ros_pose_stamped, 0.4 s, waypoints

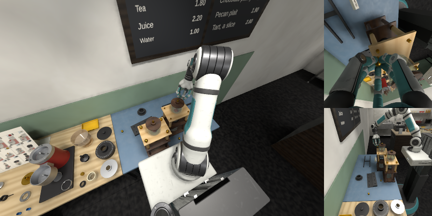R 480 -235 354, -16 32 -94, -33 88 35, 13, tips 0 -14 145, 15 -4 145, 9 12 145, -8 11 145, -14 -5 145. Base. Head -25 52. Camera 10 153 972, 56 -26 -79, -42 -91 0
pose: {position: {x: 0.4803, y: -0.2347, z: 0.3538}, orientation: {x: 0.178, y: -0.967, z: -0.173, w: 0.050}}
gripper: {position: 0.0125}
thumb: {thumb_x: 0.0000, thumb_y: -0.0142, thumb_z: 0.1449}
index: {index_x: 0.0145, index_y: -0.0043, index_z: 0.1454}
middle: {middle_x: 0.0085, middle_y: 0.0118, middle_z: 0.1450}
ring: {ring_x: -0.0082, ring_y: 0.0113, ring_z: 0.1447}
little: {little_x: -0.0136, little_y: -0.0046, little_z: 0.1455}
base: {forward: 0.0000, left: 0.0000, turn_left: 0.000}
head: {pan: -0.436, tilt: 0.907}

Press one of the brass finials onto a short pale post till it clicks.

pose: {position: {x: 0.4693, y: -0.2350, z: 0.3441}, orientation: {x: 0.199, y: -0.962, z: -0.178, w: 0.055}}
gripper: {position: 0.0000}
thumb: {thumb_x: 0.0000, thumb_y: -0.0004, thumb_z: 0.1361}
index: {index_x: -0.0077, index_y: 0.0024, index_z: 0.1302}
middle: {middle_x: -0.0034, middle_y: -0.0054, middle_z: 0.1310}
ring: {ring_x: 0.0042, ring_y: -0.0057, ring_z: 0.1307}
little: {little_x: 0.0085, little_y: 0.0033, little_z: 0.1304}
base: {forward: 0.0000, left: -0.0002, turn_left: 0.000}
